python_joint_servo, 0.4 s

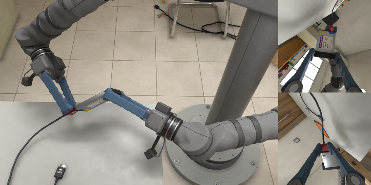R joints 90 15 139 67 -20 -134 23, 601 -376 98, 44 84 -30, -57 1 -82, 20. L joints 39 -2 -51 64 -77 55 22, 521 -270 133, -4 -100 2, 58 -1 82, 74. Camera 904 21 800, -52 -29 -80, -50 86 1
right.servo_j([1.579, 0.267, 2.427, 1.176, -0.348, -2.341, 0.397])
right.gripper.move(0.020)
left.servo_j([0.681, -0.033, -0.885, 1.115, -1.337, 0.962, 0.387])
left.gripper.move(0.074)

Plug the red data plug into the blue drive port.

right.servo_j([1.553, 0.288, 2.439, 1.110, -0.355, -2.337, 0.422])
right.gripper.move(0.000)
left.servo_j([0.685, -0.041, -0.887, 1.102, -1.344, 0.949, 0.395])
left.gripper.move(0.064)
